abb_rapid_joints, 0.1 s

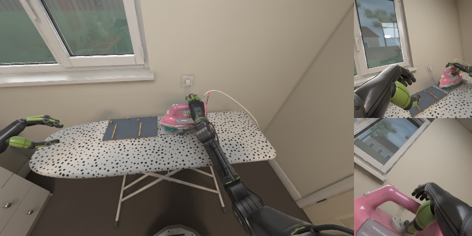R joints 21 7 -17 90 -32 -17 43, 662 -126 994, 85 10 -51, 51 5 86, 70, tips 12 5 122, 21 89 125, 4 90 125, -13 90 121, -28 92 108. L joints 115 105 -122 107 165 -35 -58, 426 373 1096, 37 -68 -63, -79 14 -60, 36, tips 15 -22 124, 21 -73 126, 4 -72 125, -13 -73 121, -28 -75 109. Torso joints 458. Base. Head -6 43. Camera 104 -6 1433, 73 -7 -68, -10 -100 0
T_ROB_R: MoveAbsJ [21.3,6.6,-17.1,90.3,-31.7,-17.0,42.6], vmax, fine, tool0;
T_ROB_R: g_MoveTo 69.8;
T_ROB_R: Set_thumb [12.0,4.5,122.4];
T_ROB_R: Set_index [20.8,89.1,125.2];
T_ROB_R: Set_middle [4.1,89.6,125.1];
T_ROB_R: Set_ring [-12.7,89.7,121.2];
T_ROB_R: Set_little [-27.8,91.9,108.3];
T_ROB_L: MoveAbsJ [115.4,104.8,-121.8,106.9,164.8,-34.7,-57.9], vmax, fine, tool0;
T_ROB_L: g_MoveTo 35.7;
T_ROB_L: Set_thumb [14.9,-21.6,124.1];
T_ROB_L: Set_index [20.7,-72.5,125.6];
T_ROB_L: Set_middle [3.8,-72.2,125.3];
T_ROB_L: Set_ring [-12.8,-73.1,121.1];
T_ROB_L: Set_little [-27.7,-74.7,108.8];
Set_torso [458.3];
Set_base [0.0,0.0,0.0];
Set_head [-5.6,43.0];

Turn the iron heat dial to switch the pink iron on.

T_ROB_R: MoveAbsJ [20.8,4.9,-17.0,90.1,-33.2,-17.0,42.2], vmax, fine, tool0;
T_ROB_R: g_MoveTo 77.7;
T_ROB_R: Set_thumb [11.9,-3.1,121.6];
T_ROB_R: Set_index [20.9,89.6,125.3];
T_ROB_R: Set_middle [4.0,89.7,125.0];
T_ROB_R: Set_ring [-12.6,89.8,121.1];
T_ROB_R: Set_little [-27.9,92.0,108.5];
T_ROB_L: MoveAbsJ [115.4,104.7,-121.9,106.8,164.8,-34.8,-57.9], vmax, fine, tool0;
T_ROB_L: g_MoveTo 35.9;
T_ROB_L: Set_thumb [15.0,-21.5,124.1];
T_ROB_L: Set_index [20.6,-71.9,124.8];
T_ROB_L: Set_middle [3.8,-72.3,125.3];
T_ROB_L: Set_little [-27.8,-74.8,108.8];
Set_base [0.0,-0.1,0.0];
Set_head [-5.8,43.0];
